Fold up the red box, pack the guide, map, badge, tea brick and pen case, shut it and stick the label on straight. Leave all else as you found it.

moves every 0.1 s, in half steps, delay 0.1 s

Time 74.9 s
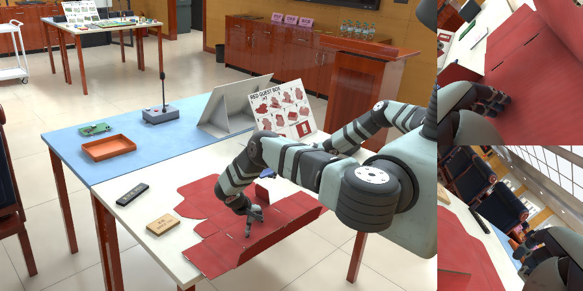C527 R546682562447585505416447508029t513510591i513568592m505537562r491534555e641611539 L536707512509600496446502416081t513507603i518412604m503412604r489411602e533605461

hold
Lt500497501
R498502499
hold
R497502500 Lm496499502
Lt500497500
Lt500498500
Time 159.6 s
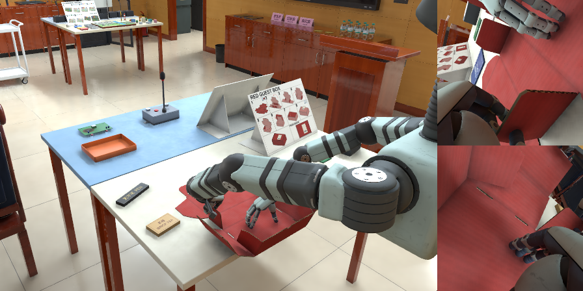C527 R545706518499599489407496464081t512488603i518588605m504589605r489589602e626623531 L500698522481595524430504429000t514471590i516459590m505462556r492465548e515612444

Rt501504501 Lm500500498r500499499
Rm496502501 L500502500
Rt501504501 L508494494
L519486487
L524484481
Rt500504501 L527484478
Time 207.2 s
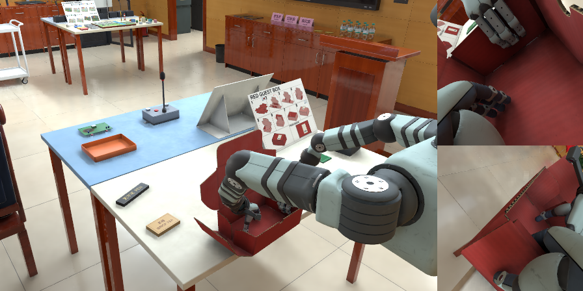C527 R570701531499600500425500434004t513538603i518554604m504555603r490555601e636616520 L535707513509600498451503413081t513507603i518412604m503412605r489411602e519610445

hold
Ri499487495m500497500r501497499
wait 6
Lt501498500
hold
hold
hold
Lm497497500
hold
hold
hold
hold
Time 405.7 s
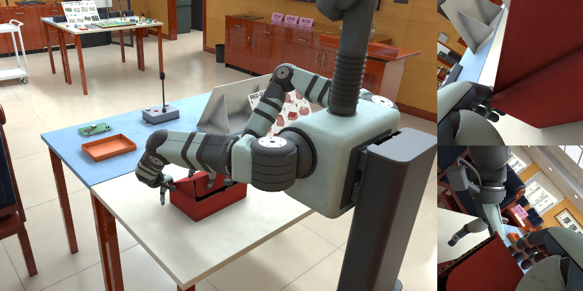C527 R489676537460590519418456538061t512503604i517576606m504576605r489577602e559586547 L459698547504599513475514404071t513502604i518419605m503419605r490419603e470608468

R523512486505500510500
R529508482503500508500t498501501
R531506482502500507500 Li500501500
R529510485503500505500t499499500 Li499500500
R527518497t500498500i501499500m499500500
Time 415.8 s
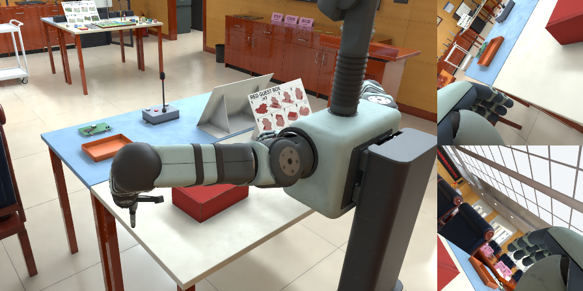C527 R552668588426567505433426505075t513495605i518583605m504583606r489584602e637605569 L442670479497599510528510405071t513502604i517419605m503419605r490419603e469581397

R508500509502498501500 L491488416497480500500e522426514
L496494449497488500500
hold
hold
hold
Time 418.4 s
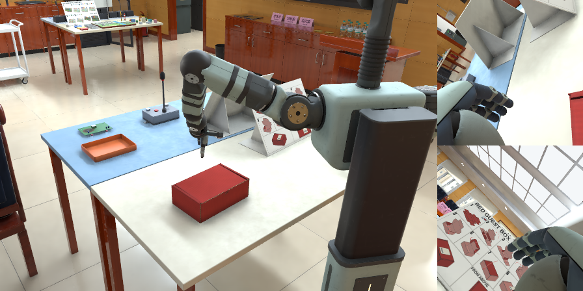C527 R664669637436564541446424535075t513495605i518583605m504583606r489584602e715608574 L496668585501600508488508401071t513502604i517419605m503419605r490419603e489567508

B520468447
B516475458
B511483471
B507490484
hold
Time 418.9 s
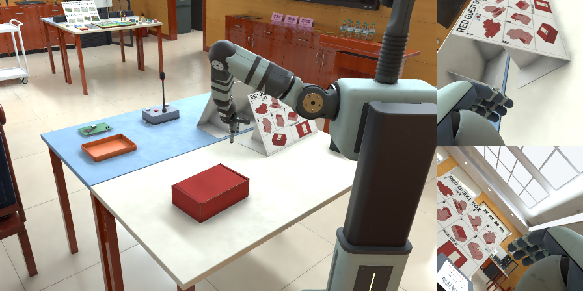C527 R698669637443564551452423543075t513495605i518583605m504583606r489584602e741608566 L524668613502600508473508404071t513502604i517419605m503419605r490419603e506567540

hold
hold
hold
hold
hold
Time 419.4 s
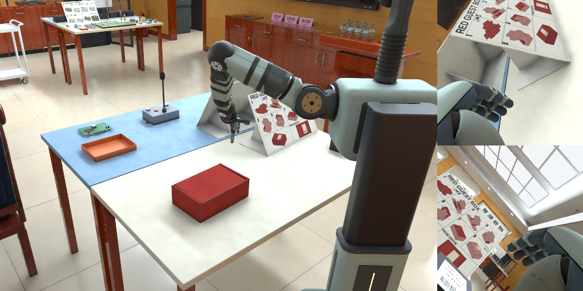C527 R697669637443564551452424543075t513495605i518583605m504583606r489584602e742608566 L524668613502600508473509404071t513502604i517419605m503419605r490419603e507568542

hold
hold
R490516506504500504500t500501500i500498500m500499500r500499500
R484536514506500506500t500505500i500494500m500496500r500496500
R480548518508500508500t500508500i500491500m500492500r500492500e468582512
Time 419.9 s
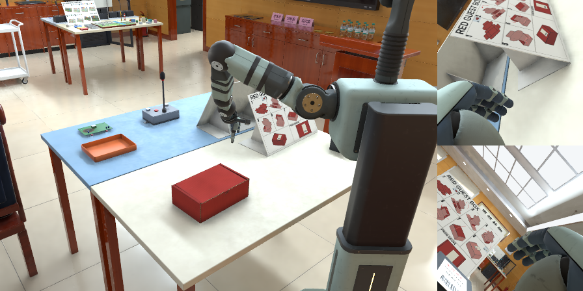C527 R696671638442563552453422542074t513496605i518582605m504582606r489583602e741610567 L524668613502600508473509404071t513502604i517419605m503419605r490419603e507568542

R480546520510500510500t500510500i500489500m500490500r500490500e464588500
R480546516508500510500t500511500i500489500m500489500r500489500e458592496
R478546516508500508500t500511500i500489500m500489500r500489500e448594496
R478542516510500508500t500510500i500495500m500495500r500490500e436596492
R478540518510500508500t500503499i500496500m500495499r500495500e418602486
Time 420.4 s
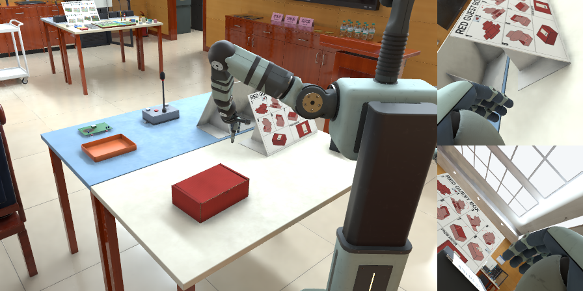C527 R691683643437554556460416536044t513511605i518566605m504568606r489568602e731632568 L524668613502600508473509404071t513502604i517419605m503419605r490419603e507567542

R488530510t500503499i500498500m500496499r500497500e432576488
R500514500500502502500t500502500i500497500m500497500e464534494
Rt500499500i499500500m499500500e490506500
Rt500501500i500499500m500499500r500499500
Rt500511498i500494499m500496499
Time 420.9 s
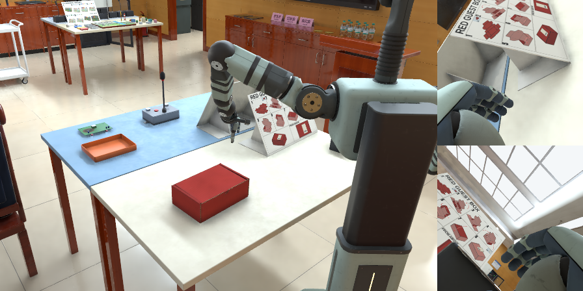C527 R689688645435550557463413533037t513514604i517563605m503564605r489564602e719647566 L524668613502600508473509404071t513502604i517419605m503419605r490419603e507567542

R486500512t500502500i501500500m500499500e494500506
R466502530i500501500e486502514
R454502540e476504518
R454500538e466506520
R460500534e460508520
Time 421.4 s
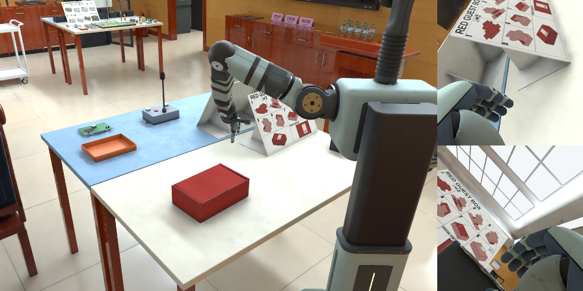C527 R682689652435550558463413533034t513517604i518563605m503563605r489564602e716648568 L524668613502600508473509404071t513502604i517419605m503419605r490419603e507568542

R468500526t500499500
R480500516
hold
hold
hold
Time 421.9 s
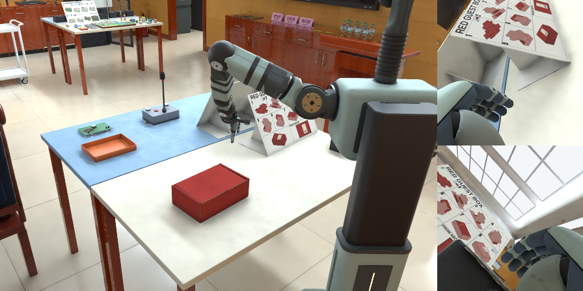C527 R676689657435550558463414533035t513516604i518563605m503563605r489564602e710649571 L524668613502600508473509404071t513502604i517419605m503419605r490419603e507568542

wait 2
Rt500502500i500498500m500498500r500497500
Rt500504500i500496500m500495500r500495500
Rr500495500
Rt500504500i500496500m500495500r500495500
Rt500504500i500496500m500495500r500495500
Ri500496500m500495500r500494500
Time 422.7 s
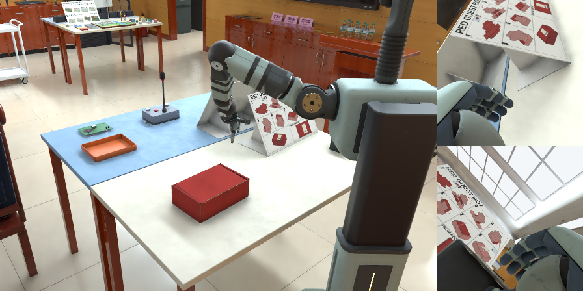C527 R676689657435550558463413533027t513519604i518559605m503558605r489558602e710649571 L524668613502600508473509404071t513502604i517419605m503419605r490419603e507567542

Rt500504500i500496500m500495500r500494500
Rt500504500i500496500m500495500r500494500
Ri500496500m500495500r500494500
Rt500504500i500496500m500495500r500494500
Rt500504500i500496500m500495500r500494500
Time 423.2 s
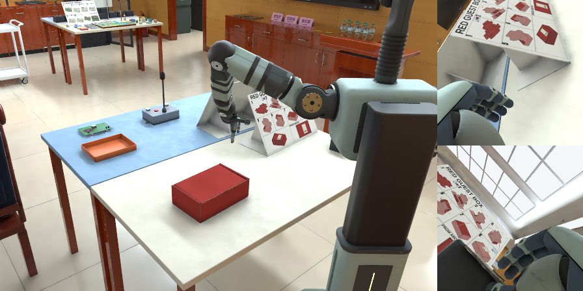C527 R676689657435550558463414533015t513524604i518553605m503551605r489550602e710649571 L524668613502600508473509404071t513502604i517419605m503419605r490419603e507568542

Rt500504500i500496500m500495500r500494500
Rt499504500i500496500m500495500
Rt499504500i500495500m500495500
Rt500504500i500495500
Rt500499500i500495500m500500499
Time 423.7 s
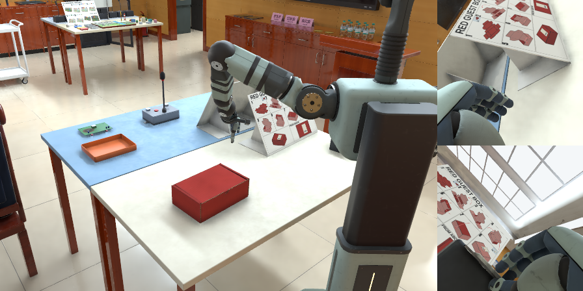C527 R676689657435550558463413533004t513529604i518547605m503544606r489543603e710649571 L524668613502600508473509404071t513502604i517419605m503419605r490419603e507568542

Rt500503499i500499499m500498498r500498499
Rt501509497i500497498m501496498
Rt502515495i499495497m501495498r500497499
Rm501494498r501497499
hold
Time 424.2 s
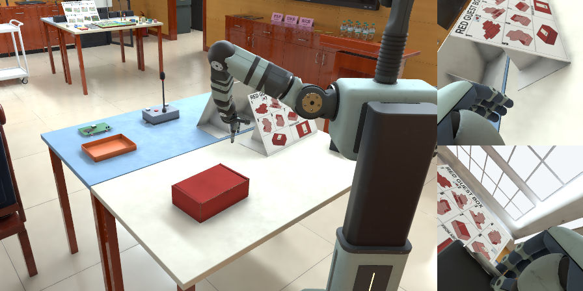C527 R676689657435550558463413533000t513532604i518543604m504544605r489542602e710649571 L524668613502600508473509404071t513502604i517419605m503419605r490419603e507568542

Rt501510496i500495498r501496498
hold
Rm500494497
hold
R502496496 L512498498500502500500t500496500i500503500m500502500r500501500
R504484494 L546498496504512500500t500494500i500505500m500505500r500504500e512490530
R510472490 L576500496506520498500t500494500i500505500e524480554
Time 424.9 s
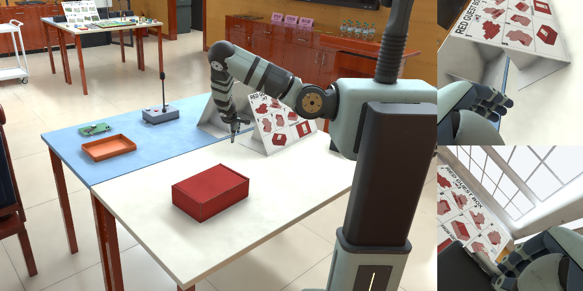C527 R676689657435550558463413533000t513533604i517543604m504543605r489542602e710649571 L524668613502600508472509404070t513502604i517420605m503419605r490419603e507568543

R516464484 L592500494506524498500t500494500i500505500m500505500r500504500e526484560
R520462482 L584498494506522498500t500494500i500505500m500505500r500504500e516498542
R520456482 L550498496506514498500t500494500i500505500m500505500r500504500e504506520
R520452480 Lt500495500i500505500m500505500r500504500
R520442478 Lt499495500i500505500m500505500r500504500
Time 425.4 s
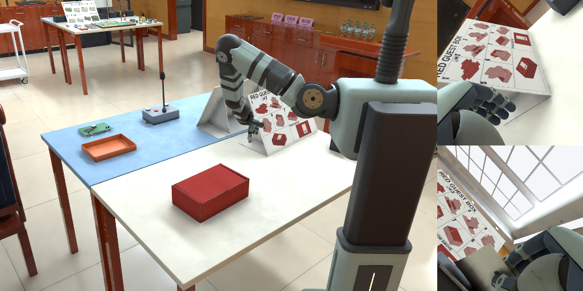C527 R680680654436550558463413533000t513534603i517543604m504542605r490538601e724637572 L543669612506599512456514411053t513493604i517428605m503427605r490426603e512565553

R516438478500500500500 Lt499495500i500505500m500505500r500504500
R510432476 L500498498i500505500m500505500r500504500
R494436474500500502500 Lt500496500i500505500m500505500r500505500
R468452472500502502500 Lt500497500i500505500m500505500r500505500
R444470468 Lt500496500i500505500m500505500r500505500
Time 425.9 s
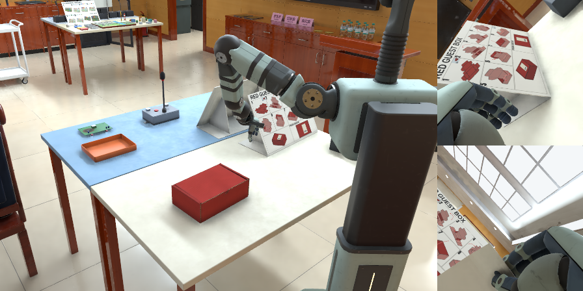C527 R682665648436550558463413534000t513534603i517543604m504542605r490538601e737620568 L543669612506599513456514411039t512486604i517435605m503434605r490432603e512565553

R426484466 Li500505500m500505500r500505500
R418492464 Lt500497500i500505500m500505500r500506500
R416496462500502500500 Lt500497500i500505500m500505500r500506500
R418494462 Lt500496500i500505500m500505500r500506500
R418494462500502500500 Lt500496500i500505500m500505500r500506500
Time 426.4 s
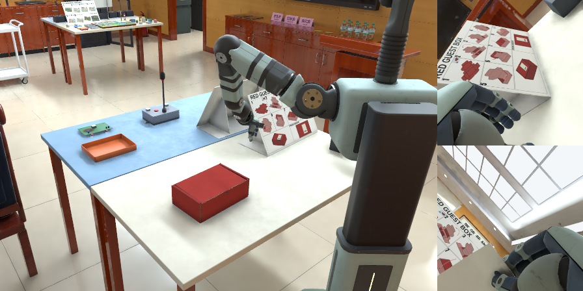C527 R664661640437550559463413534000t513534603i517543604m504542605r490538601e738616570 L543669613506599513456514411027t512482604i517443605m503442605r490440603e512565553

R416496462500502500500 Lt500496500i500505500m500505500r500506500
R416496464 Lt500496500i501505500m500506500r500506500
R416496464500502500500 Lt500496500i501505500m500506500r500506500
R418496462 Lt500496500i500505500m500506500r500506499
R418496462500502500500 Lt500496500i500505500m500506500r500506499
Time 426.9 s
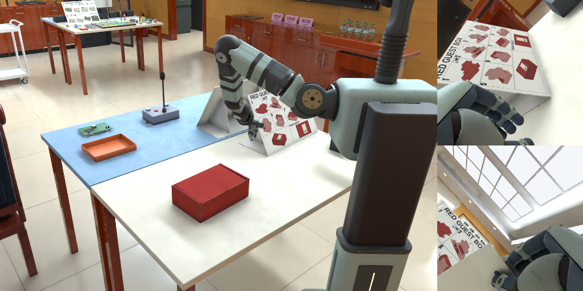C527 R642660631438550560464413535000t513534603i517543604m504542605r490538601e731620577 L543669612506599513456514411014t513477604i518450605m503450606r490449603e512565553

R418496462 Lt500495500i500506500m500506500r500506500
R418496462500502500500 Lt500495500i500506500m500505500
R418496462e440546516 Lt500495500r500504500
R416496462500502500500 Lt500495500
R418496464502504500500 Lt500495500
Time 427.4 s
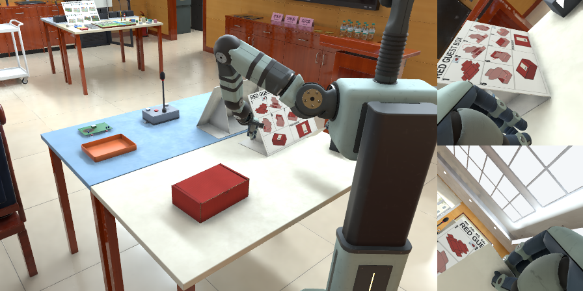C527 R620659622439550561465414536000t513534603i517543604m504542605r490538601e717630583 L543669613506599513456514411000t513470604i518457606m503457606r490456602e512565553

R430496468 Lt500495500
R458496480 Lt500497499i500501499m500501499
Lt501491496i499505498m500503498
Rt500509497m500495497r500501501 Lt501496498i500502499m500501499
Lt501495499m500501500
